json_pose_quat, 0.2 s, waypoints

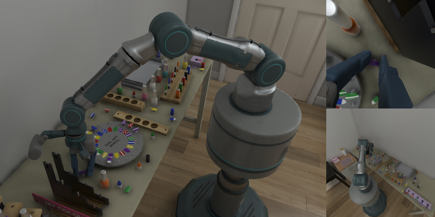R 348 632 820, -12 18 -98, 57 82 8, 25. Base. Camera -248 969 1672, 46 -61 -64, -78 -63 5
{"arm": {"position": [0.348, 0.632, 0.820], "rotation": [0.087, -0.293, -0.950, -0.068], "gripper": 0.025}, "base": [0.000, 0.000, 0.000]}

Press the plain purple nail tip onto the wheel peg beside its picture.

{"arm": {"position": [0.348, 0.632, 0.830], "rotation": [0.087, -0.291, -0.950, -0.068], "gripper": 0.000}}
